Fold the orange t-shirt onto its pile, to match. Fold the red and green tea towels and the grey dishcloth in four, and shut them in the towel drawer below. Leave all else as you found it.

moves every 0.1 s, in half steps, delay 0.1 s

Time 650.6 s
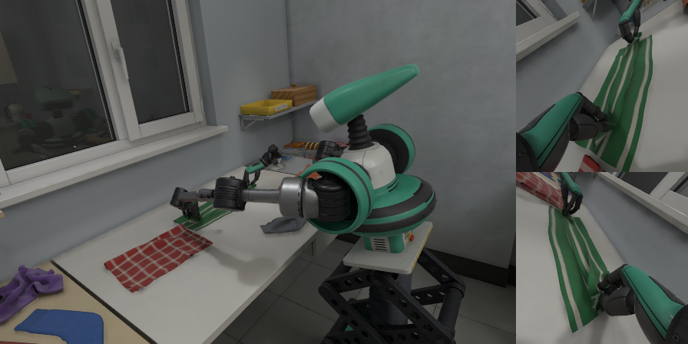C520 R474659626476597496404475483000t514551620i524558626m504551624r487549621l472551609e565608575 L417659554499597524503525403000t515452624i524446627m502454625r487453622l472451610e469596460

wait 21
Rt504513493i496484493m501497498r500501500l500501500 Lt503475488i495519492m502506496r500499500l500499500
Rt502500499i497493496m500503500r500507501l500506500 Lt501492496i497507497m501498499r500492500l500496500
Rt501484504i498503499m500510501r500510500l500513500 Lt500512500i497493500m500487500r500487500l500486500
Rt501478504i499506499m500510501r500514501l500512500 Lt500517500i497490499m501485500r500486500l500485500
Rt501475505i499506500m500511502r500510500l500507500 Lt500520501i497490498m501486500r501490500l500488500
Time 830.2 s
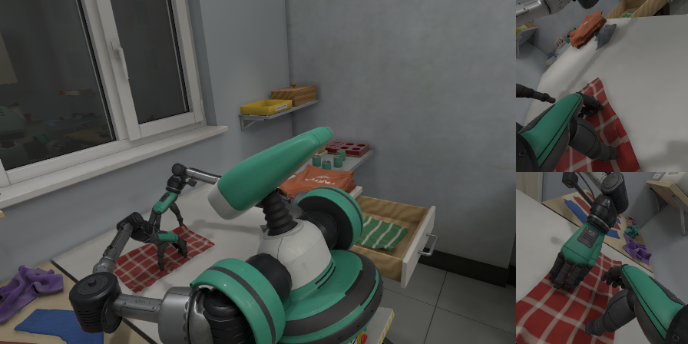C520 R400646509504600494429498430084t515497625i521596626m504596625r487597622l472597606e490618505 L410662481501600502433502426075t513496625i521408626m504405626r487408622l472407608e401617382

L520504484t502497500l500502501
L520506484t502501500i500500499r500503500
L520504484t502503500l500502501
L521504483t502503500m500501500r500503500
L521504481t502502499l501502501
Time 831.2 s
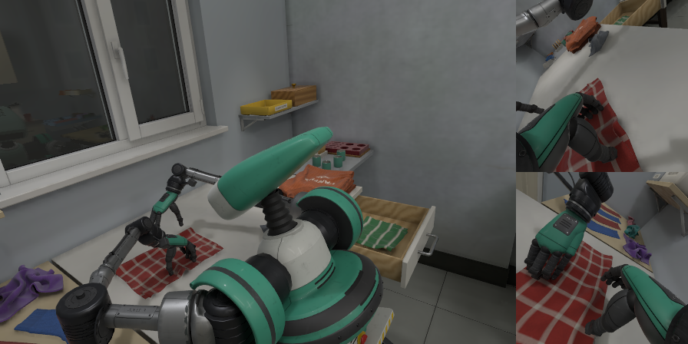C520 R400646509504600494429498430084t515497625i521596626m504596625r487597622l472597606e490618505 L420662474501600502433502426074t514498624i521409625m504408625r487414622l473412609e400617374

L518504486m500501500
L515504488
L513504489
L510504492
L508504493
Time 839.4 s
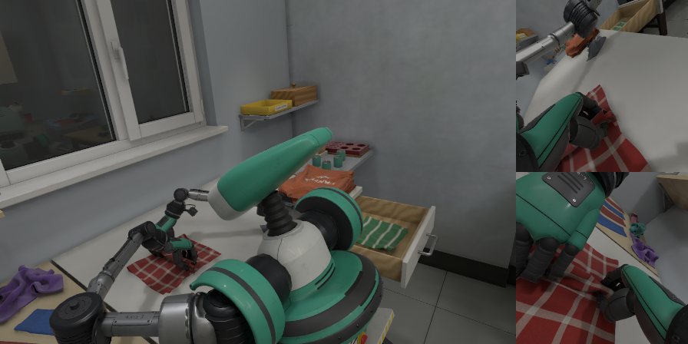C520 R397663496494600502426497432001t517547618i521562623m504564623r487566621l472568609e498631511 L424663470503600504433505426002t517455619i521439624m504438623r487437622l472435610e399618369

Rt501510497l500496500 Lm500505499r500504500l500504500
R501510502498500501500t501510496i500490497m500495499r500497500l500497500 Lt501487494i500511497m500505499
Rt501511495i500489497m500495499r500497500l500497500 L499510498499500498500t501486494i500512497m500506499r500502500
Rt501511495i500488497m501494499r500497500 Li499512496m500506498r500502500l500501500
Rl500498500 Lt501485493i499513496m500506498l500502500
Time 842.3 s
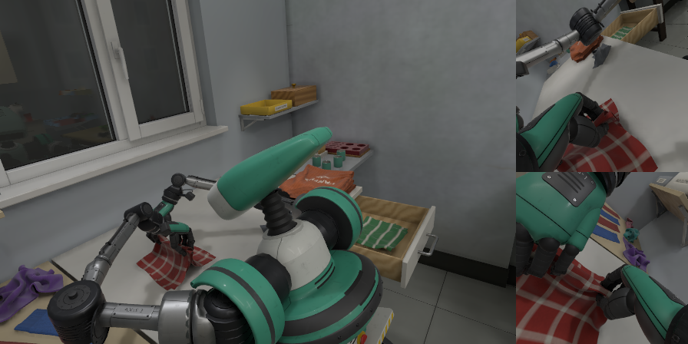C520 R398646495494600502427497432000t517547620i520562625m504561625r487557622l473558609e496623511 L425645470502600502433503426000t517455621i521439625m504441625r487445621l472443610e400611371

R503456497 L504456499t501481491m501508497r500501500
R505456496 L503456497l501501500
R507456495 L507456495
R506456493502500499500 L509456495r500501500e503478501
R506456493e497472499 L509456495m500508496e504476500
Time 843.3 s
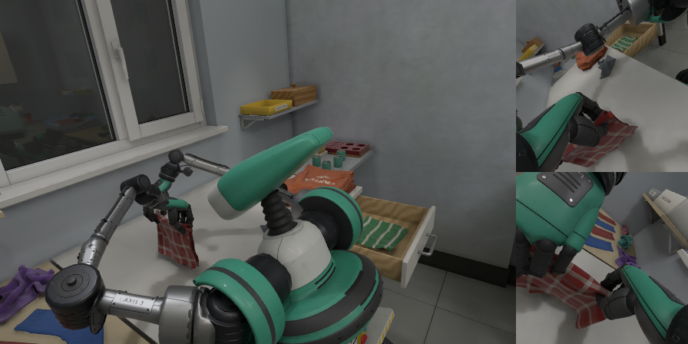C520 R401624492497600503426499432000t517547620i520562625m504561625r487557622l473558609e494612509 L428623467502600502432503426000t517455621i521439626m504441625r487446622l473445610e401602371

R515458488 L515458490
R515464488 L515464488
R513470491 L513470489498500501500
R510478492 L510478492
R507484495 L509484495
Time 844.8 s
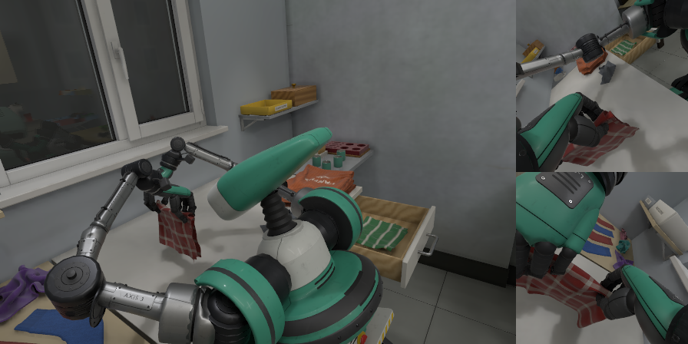C520 R405614489497600503426499432000t517547620i520562625m504561625r487557622l473558609e495608509 L432614464501600501432501426000t517455621i521439626m504441625r487446622l473445610e402598372

hold
hold
hold
B498499500
B493497499
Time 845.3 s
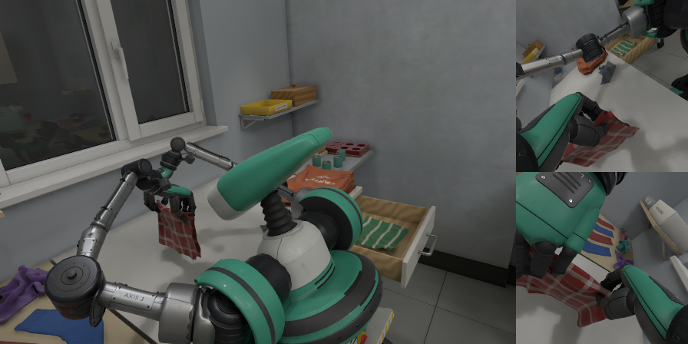C520 R405614489497600503426499432000t517547620i520562625m504561625r487557622l473558609e495608509 L432614464501600501432501426000t517455621i521439626m504441625r487446622l473445610e402598371

R502498499 B485493499
B476488498
R506494498501500502500 B467484498
B460481497
B454478496
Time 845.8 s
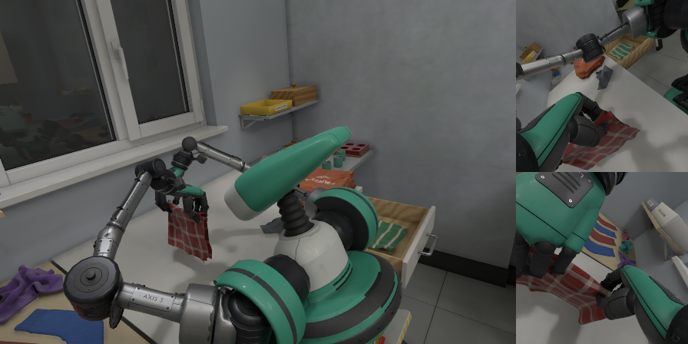C520 R420614487496600503426499433000t517547620i520562625m504561625r487557622l473558609e511608506 L447614461501600500432501427000t517455621i521439626m504441625r487446622l473445610e417598369

B448476496
B443473496
B438471495
B435469495
B434469495
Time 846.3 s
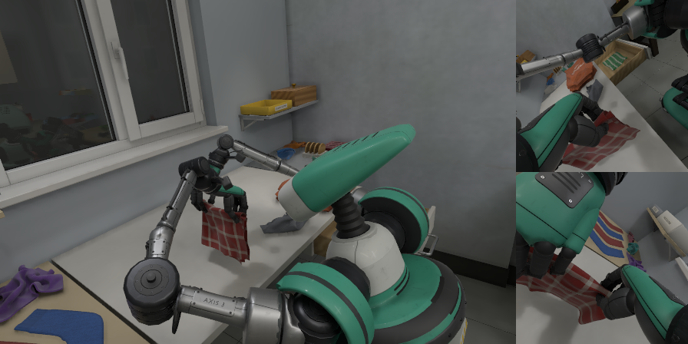C520 R454614481496600503425499434000t517547620i520562625m504561625r487557622l473558609e545608499 L481614455501600500431501428000t517455621i521439626m504441625r487446622l473445610e449598363

B434468495
B434469495
B435470495
B438471495
B442472495
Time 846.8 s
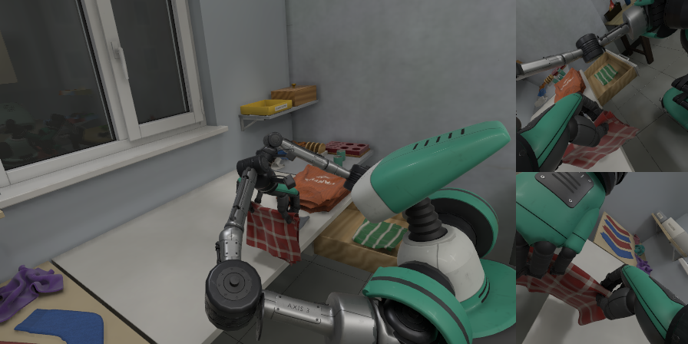C520 R492614474496600503424499435000t517547620i520562625m504561625r487557622l473558609e583608490 L518614447501600501429501429000t517455621i521439626m504441625r487446622l473445610e484598356

B447475496
B453478497
B460481497
B467484497
B475488498
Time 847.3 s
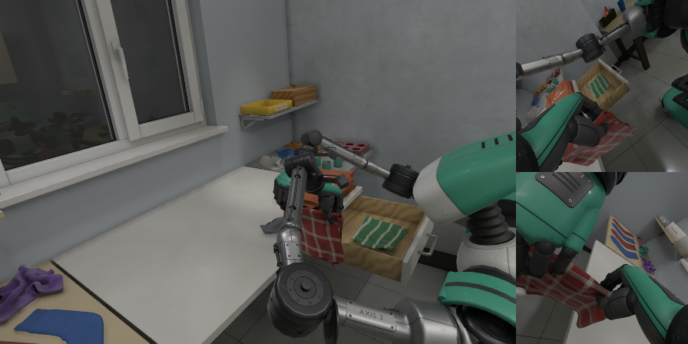C520 R518614469496600503423499436000t517547620i520562625m504561625r487557622l473558609e609608484 L544614442501600501429501430000t517455621i521439626m504441625r487446622l473445610e509598351

B483492499
hold
B498495499
B502486497
B502473495
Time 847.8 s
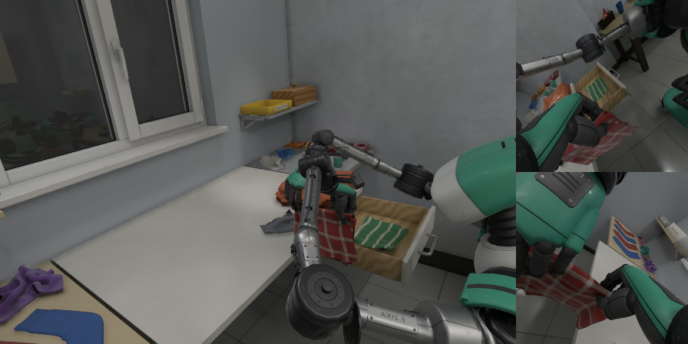C520 R523614469497600503423500437000t517547620i520562625m504561625r487557622l473558609e615608485 L549614442501600501428502430000t517455621i521439626m504441625r487446622l473445610e515598352

B503462493
B504452491
B505444489
B505438488
B505433487
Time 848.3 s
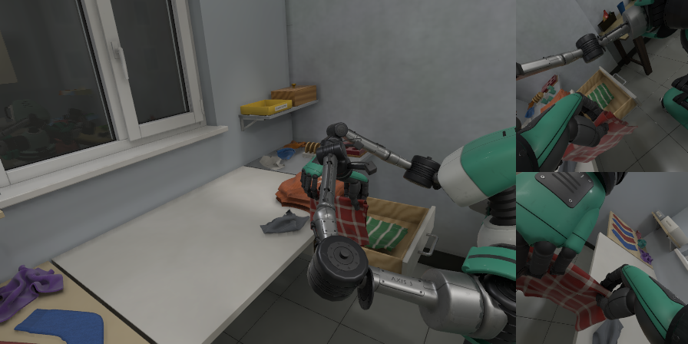C520 R543614494497600503420499439000t517547620i520562625m504561625r487557622l473558609e635608506 L568614466501600501426501433000t517455621i521439626m504441625r487446622l473445610e530598377

L504498500 B505431487
B505431487
B505434487
B505439488
B504447489
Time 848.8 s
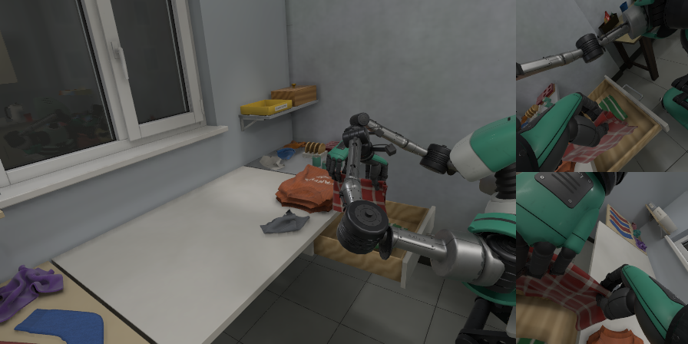C520 R571614526496600503418499443000t517547620i520562625m504561625r487557622l473558609e662608533 L594614497501600500423501436000t517455621i521439626m504441625r487446622l473445610e551598409

B503456491
B503467493
R498498494 B502478496
hold
hold
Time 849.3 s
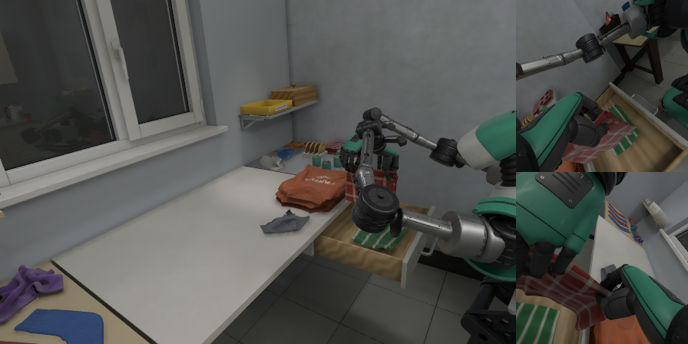C520 R584614540496600503417499445000t517547620i520562625m504561625r487557622l473558609e675608545 L606614510501600500422501438000t517455621i521439626m504441625r487446622l473445610e562598423

hold
hold
hold
hold
hold
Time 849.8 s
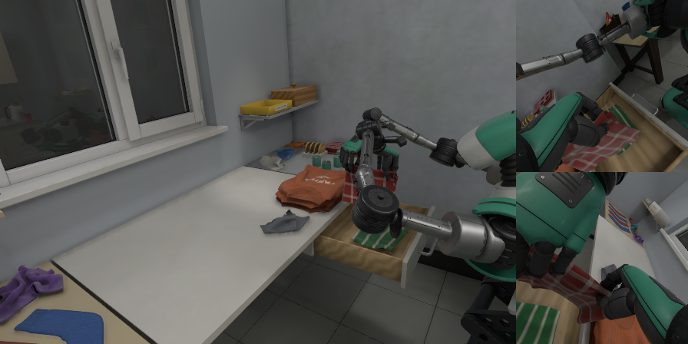C520 R583614539497600503417499445000t517547620i520562625m504561625r487557622l473558609e675608544 L606614510501600500422501438000t517455621i521439626m504441625r487446622l473445610e562598423

hold
hold
hold
hold
hold
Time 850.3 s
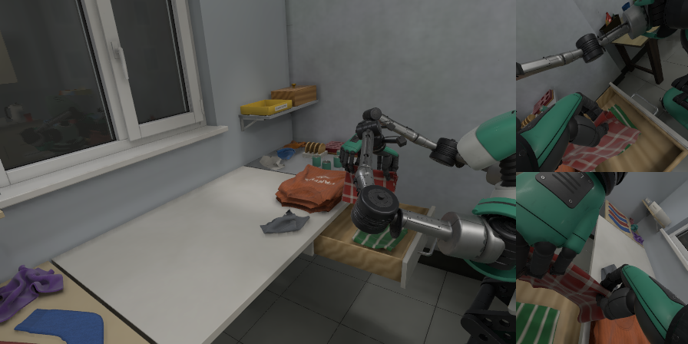C520 R583614539497600503417499445000t517547620i520562625m504561625r487557622l473558609e675608544 L606614510501600500422501438000t517455621i521439626m504441625r487446622l473445610e561598423

hold
hold
hold
hold
hold
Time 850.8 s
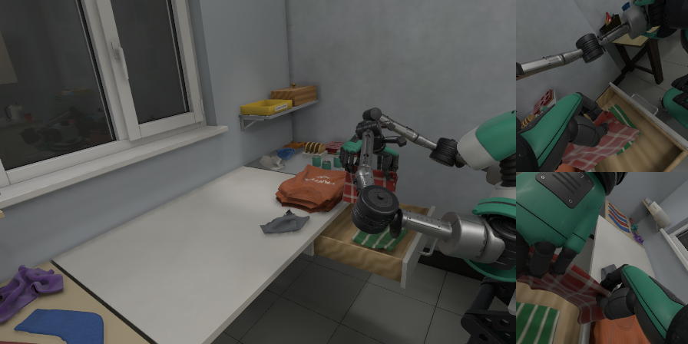C520 R583614539497600503417499445000t517547620i520562625m504561625r487557622l473558609e675608544 L606614510501600500422501438000t517455621i521439626m504441625r487446622l473445610e561598423

hold
hold
hold
hold
hold
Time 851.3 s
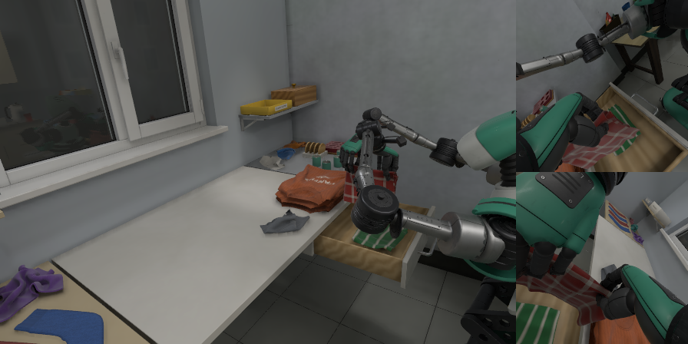C520 R583614539497600503417499445000t517547620i520562625m504561625r487557622l473558609e675608544 L606614510501600500422501438000t517455621i521439626m504441625r487446622l473445610e561598423

R506500504 L507502506500498500500
R511504513500498500500 L514504514
R519508523499494498500 L525506525500496500500
R524510529499494498500 L530510533500494500500
R530512533501492497500 L537514539500492500500
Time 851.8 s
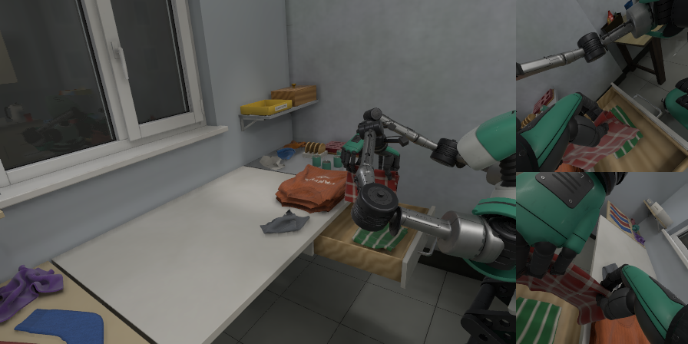C520 R586616543497600503418500442000t517547620i520562625m504561625r487557622l473558609e677609546 L610615514501600500423501436000t517455621i521439626m504441625r487446622l473445610e563597427

R533516536502492499500 L540518542503492501500e514490531
R536518538499492498500 L543520544503492501500
R536520538499492498500 L541520544502492499500
R534522538501490497500 L541522544502492499500
R531524537501490497500 L541524544502492499500
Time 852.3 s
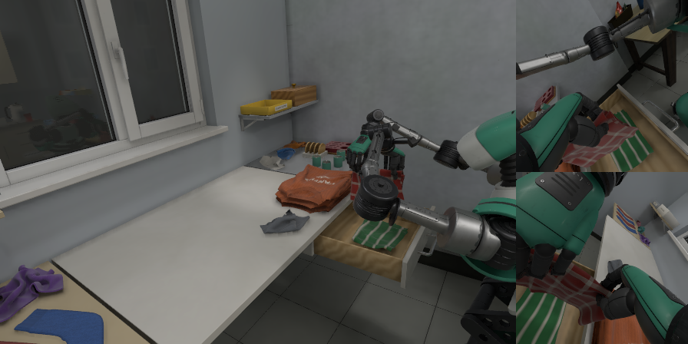C520 R595621553498600504423501436000t517547620i520562625m504561625r487557622l473558609e682613549 L620621526501600501428501431000t517455621i521439626m504441625r487446622l473445610e567596437

R533524536501492497500 L540524542502494499500
R533524536500492500500 L539526541502494499500e523496536
R535526536500492500500 L539528541
R535530536501492497500 L539530541503496501500
R533534535501492497500 L537534541502494499500
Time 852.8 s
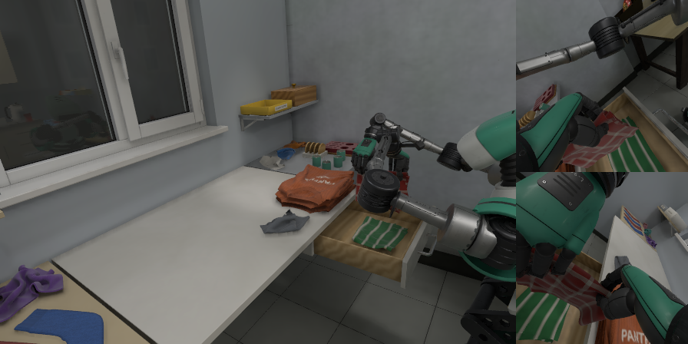C520 R604628563499600504428502431000t517547620i520562625m504561625r487557622l473558609e687616551 L630628537501600501431502427000t517455621i521439626m504441625r487446622l473445610e573596447

R531536535502492499500e523510508 L537534541
R532536533502492499500 L537536539502496499500
R532536533502492499500 L536538538502496499500e527504530
R529538532499492498500 L533540535504496499500e524508529
R529542530499492498500 L530540533504496499500e523512527
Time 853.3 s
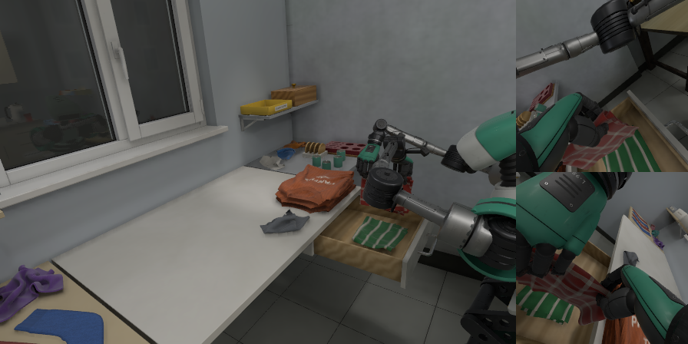C520 R612637572500600505433503426000t517547620i520562625m504561625r487556622l473558609e692619552 L640637547502600502434503425000t517455621i521439626m504441625r487446622l473445610e580598457

R525548527502494499500 L529548532502496499500
R523544526502494499500 L527544532502494499500
R521546522502494499500 L525546525
R516540520502494499500 L519540521504496499500
R511530513 L512532515
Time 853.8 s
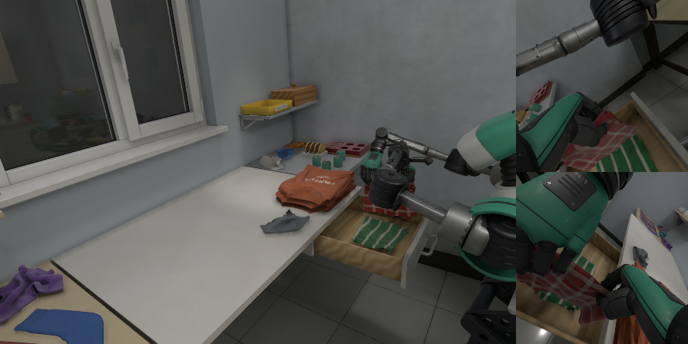C520 R617650578500600506437504422000t517547620i520562625m504561625r487556622l473558609e696624553 L646650555503600503437505422000t517455621i521439626m504441625r487446622l473445610e585604463

R507522508502498499500 L510522509
R505516502 L504516505
R502516499 L502516499
R499518496501500497500 L499520496502500499500
R495524493 L495524493504500499500
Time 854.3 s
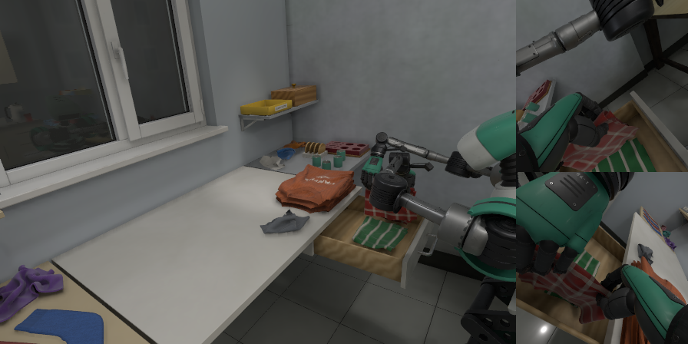C520 R618655579501600507438506422000t517547620i520562625m504561625r487556621l473558609e696626553 L647655556504600504438506422000t517455621i521439626m504441625r487446622l473445610e586607464

R491528488503500497500 L491526488504500499500e482506488
R487528483506500498500 L487526483505500496500e476506483
R482522477507500495500 L482522477505500496500
R479516474507500495500 L478518472507500495500
R476510471505500496500 L478512470505500496500
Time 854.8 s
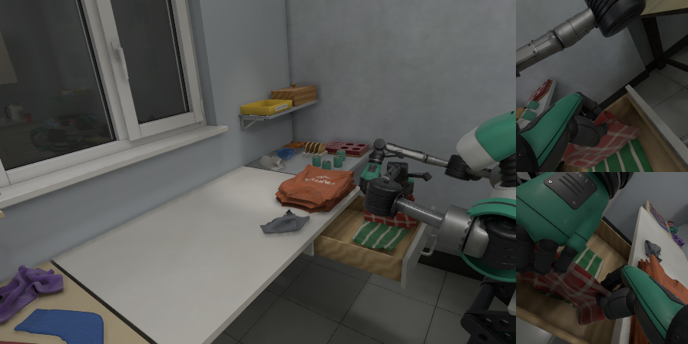C520 R614661575504599511438511422000t517547620i520562625m504561625r487556621l473558609e696629552 L644661552507599509438511422000t517455621i521439626m504441625r487446622l473445610e579609459

R478508470505500496500e490498497 L478510470504500494500
R477508468505500496500 L476508471504500494500
R477510468506500498500 L475510469505500496500
R477512468505500496500 L477512468505500496500
R477514473505500496500 L478514470505500496500
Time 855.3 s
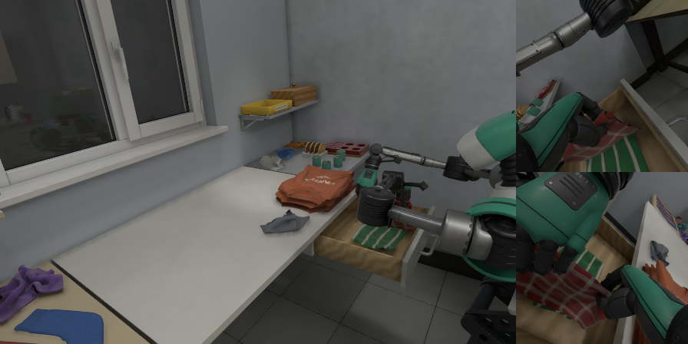C520 R609664567508598516439517423000t517547620i520562625m504561625r487556621l473558609e693630551 L638664544511598514439517423000t517455621i521439626m504441625r487446622l473445610e571611450

R477514473505500496500 L478516472505500496500
R478518472505500496500 L478518472505500496500e479508467
R481520473505500496500 L481520473505500496500
R481522473505500496500 L482522475505500496500
R482524477505500496500 L482526475505500496500
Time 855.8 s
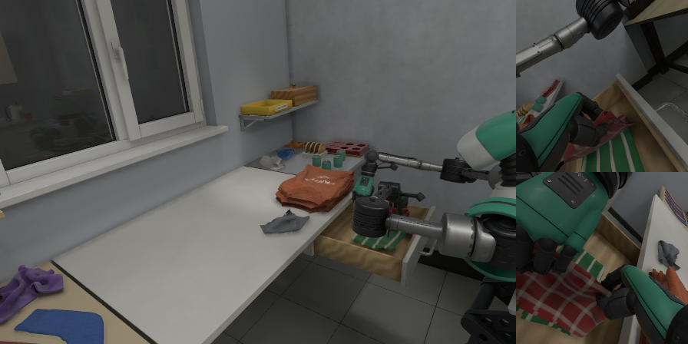C520 R603669560512597520439523424000t517547620i520562625m504561625r487556621l473558609e688631550 L632669537514597518440523424000t517455621i521439626m504441625r487446622l473445610e565615441

R482526477505500496500 L482526477505500496500
R483528479505500496500 L483528479505500496500
R486528480506498498500 L484530480505500496500
R486528480506500498500 L486530480505502496500
R486530482505500496500 L486530480503500497500
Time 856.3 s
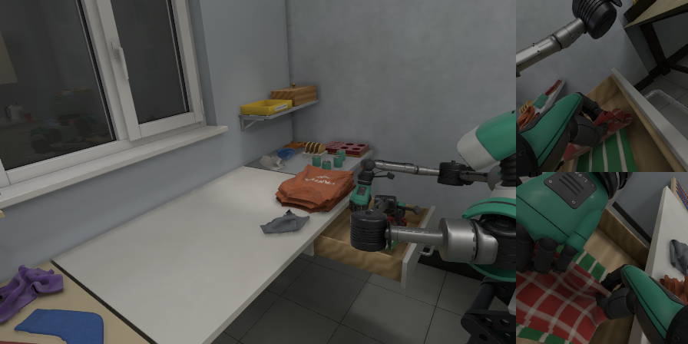C520 R599676555515596524440528425000t517547620i520562625m504561625r487556621l473558609e685634548 L628676532518596523440529425000t517455621i521439626m504441625r487446622l473445610e562621433

R485530482505500496500 L486530482505500496500
R484530480507500495500 L486532480504500494500
R486530480507500495500 L486532480506500493500e493522471
R486528480507500495500 L486530480507500495500e494520472
R486524482e484500493 L486524480
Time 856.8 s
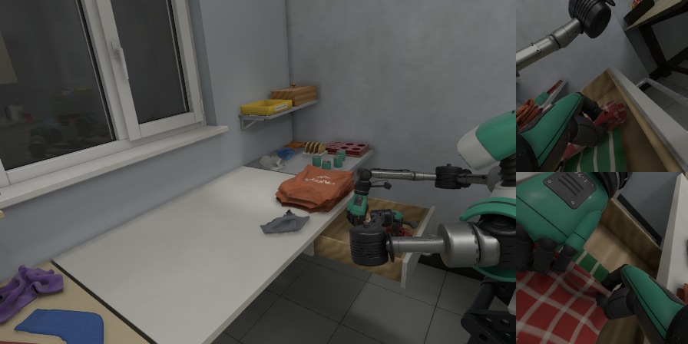C520 R595684551519594529442535427000t517547620i520562625m504560625r487556621l473558609e680636545 L624684527522594528442535427000t517455621i521439626m504441625r487446622l473445610e560627426

R486520482504500499500 L486520482504500499500
R488510485504500499500 L490512485
R491508488 L491508488501500497500
R495502493
hold
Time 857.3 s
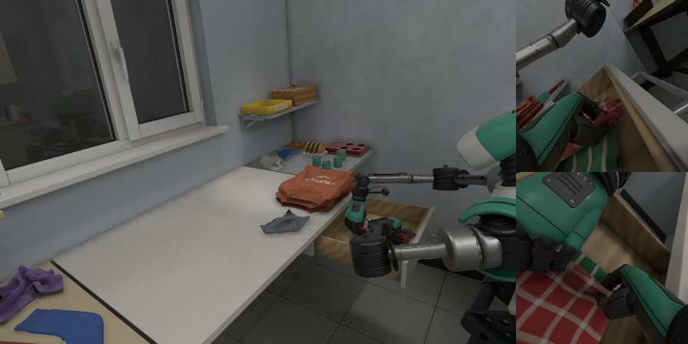C520 R593688547520593532442537427000t517547620i520562625m504561625r487556621l473558609e677636544 L622688524523593529443538427000t517455621i521439626m504441625r487446622l473445610e559630421

hold
hold
hold
R496500495 L498500494
R495500491501500497500 L495500491502500499500
R494500490 L494500490
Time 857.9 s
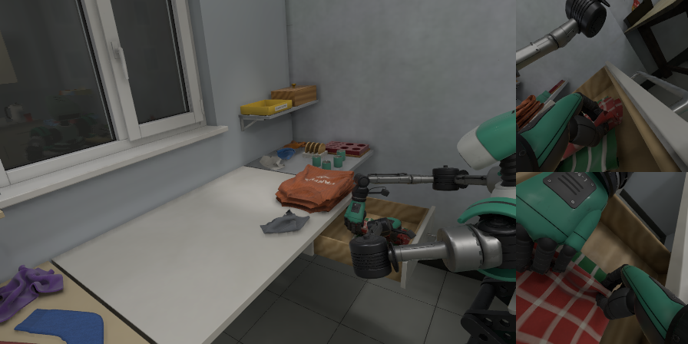C520 R592688547521593532442538427000t517547620i520562625m504561625r487556621l473558609e676636543 L621688524523593530443538427000t517455621i521439626m504441625r487446622l473445610e559631420

R492500490 L494500490
R493500492502500499500 L494502490502500499500
R495500491 L493500492
R496494495 L496494495
R499490498t501516492m500493497 L499490498
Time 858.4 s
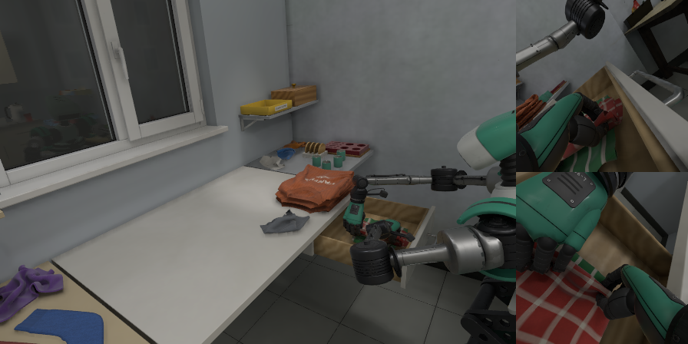C520 R591688544522592533443539428000t517547620i520562625m504561625r487556621l473558609e674636542 L620688522524592531443539428000t517455621i521439626m504441625r487446622l473445610e559632417

Rt500507497i500490496m500497498r500503500l499503500 Lt500490495i500512496m500503498r500496500l499496500
Rt498490502i500500499m500504500r500509500l500508500 Lt499508501i500500499m500495500r500493500l500492500
Rt498478504i501508500m500509500r501508500l499513500 Lt498520503i500492500m500489500r500487500l500486500
Rt498476504i501510501m500510501r501509500l500511500 Lt498523503i500490500m500489500r501491499l500491500
Rm500507501r500508500 Li500491500r500491500l501492500
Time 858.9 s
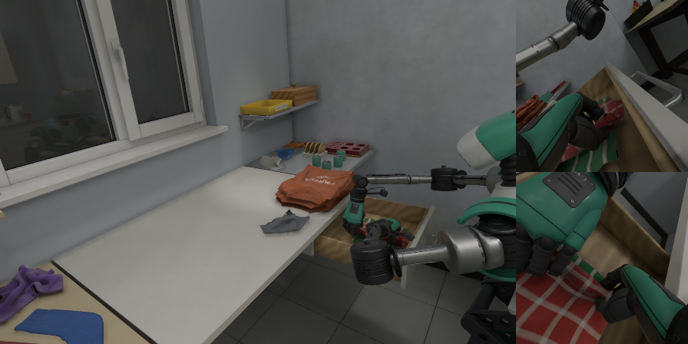C520 R591687545522592533443539428024t515529624i521568625m504568625r488565621l472570609e675636542 L620687521524592531443539428024t515471624i521433625m504432625r487435622l472433610e559631417

Rt500494501i500503500m500502500 Lt500507501m500498500r500494500l500495500
Rr500503500 Lt500501500i500499500
R499498498t500501500i500499500 L499498498
R496494495 L499494496t500499500
R495488493 L495488493
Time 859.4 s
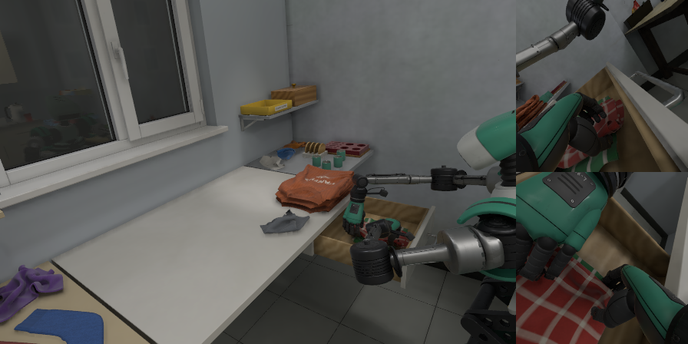C520 R590686544522592533443539428032t515523624i521570625m504570625r488571621l472572609e674635542 L619686521524592531443539428033t515477624i521429625m504430625r487429622l472428610e559631416

R491482488 L491482488
R488476485 L488476485
R486470482 L487470483
R486464482499500503500 L486466482498500501500
R486462482495500504500 L487462483494500502500
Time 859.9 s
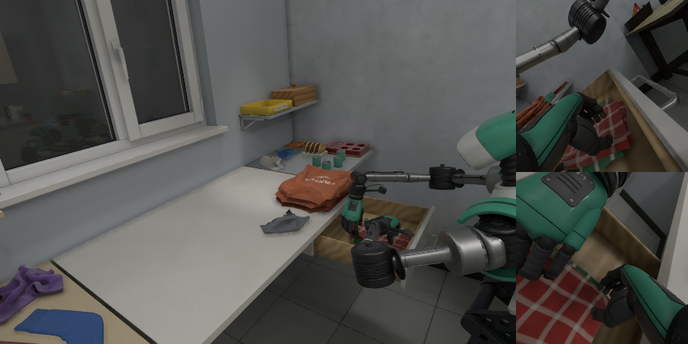C520 R587680541521592532443538428032t515523624i521570626m504570625r488571621l472572609e672633541 L616680517524592531443539428033t515477625i521429625m504430625r487429622l472428610e558629411

R488460485493500505500 L488460485493500505500
R491460487493500505500 L489460487493500505500e496468491
R491458488493500505500 L491458488493500505500
R492458490493500505500 L492458490491500505500
R493458492492500507500 L495458491492500507500
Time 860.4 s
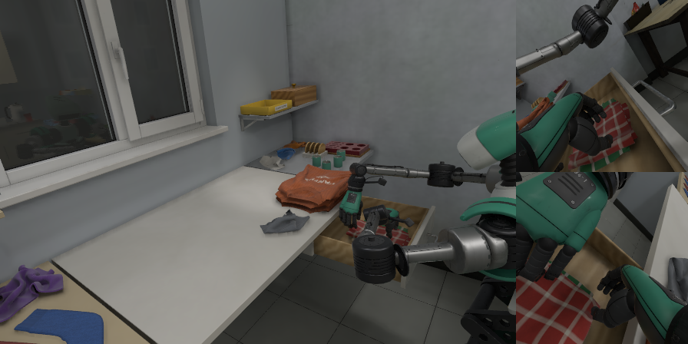C520 R585670537517595527441532426032t515523624i521570626m504570625r488571621l472572609e670630541 L614670514520595525441532425033t515477625i521429625m504430625r487429622l472428610e557621408

R493458492492500507500 L495456493492500507500
R495458493492500507500 L495456493492500507500
R495456493491500505500 L493456492491500505500
R495456493491500505500e500482504 L493458492491500505500
R495456491493500505500 L493456494491500505500e501468502
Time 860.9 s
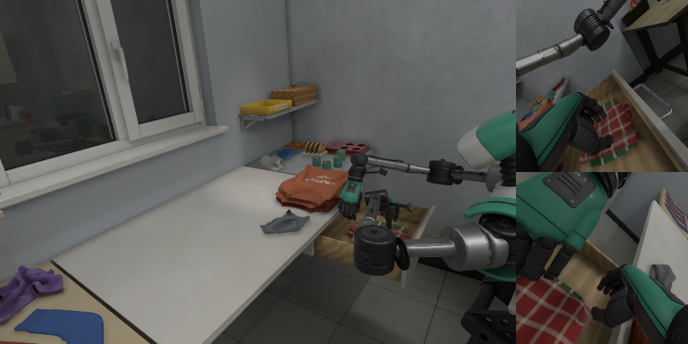C520 R583659535511597519440522423032t515523624i521570626m504570625r488571621l472572609e670627541 L612659512514597518440523423033t515477625i521429625m504430625r487429622l472428610e557615408

R495458493494500507500 L495456493491500505500
R495456493494500507500 L495454493493500505500
R495460493493500505500 L495458493493500505500
R493458492491500505500 L495458493492502507500
R493458494491500505500 L495458493492502507500
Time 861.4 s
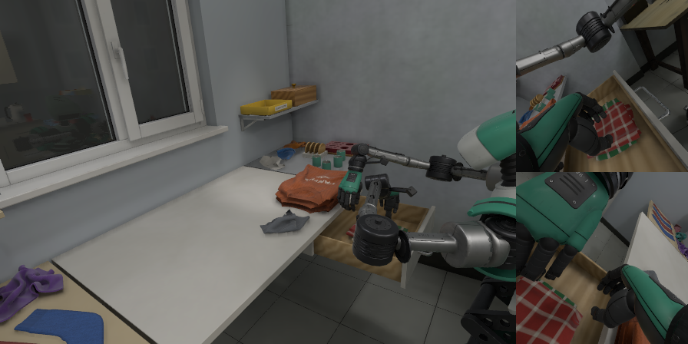C520 R581648533506599513439514422032t515523624i521570626m504570625r488571621l472572609e669623541 L610648510509599512439515422033t515477625i521429625m504430625r487429622l472428610e557608409

R496460495493500505500 L498460494493500505500
R498466494495500504500 L497464497495500504500
R498474494497500503500 L497474497
R499482498 L499482496496500501500
R500490500 L499490498
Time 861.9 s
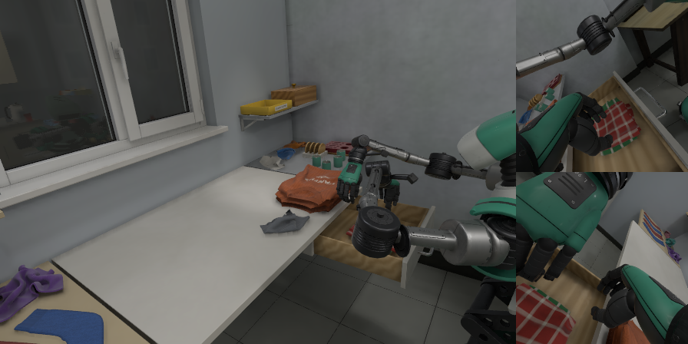C520 R580641531503600509439509422032t515523624i521570626m504570625r488571621l472572609e668620541 L609641508506600507438509422033t515477625i521429625m504430625r487429622l472428610e558605410

hold
R500498500
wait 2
B500505500
B500515501
B499527502
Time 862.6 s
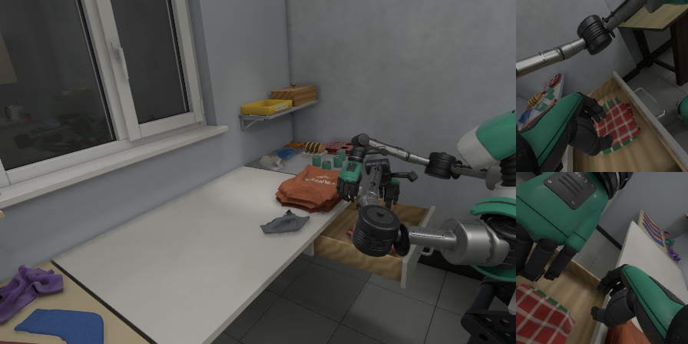C520 R580640531503600509438509422032t515523624i521570626m504570625r488571621l472572609e666620539 L609640508506600506438508422033t515477625i521429625m504430625r487429622l472428610e556605409

R493500492500500500500 B498537504
B498546504
B498554505
B498560505
R499500498 B498564506
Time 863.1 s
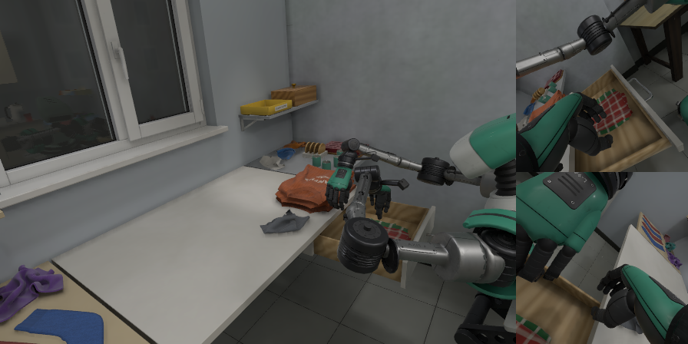C520 R562640513502600509440508421032t515523624i521570626m504570625r488571621l472572609e647620521 L591640491506600507439509421033t515477625i521429625m504430625r487429622l472428610e539605389

B498566506
B497567506
B497564505
B498560505
B498553505
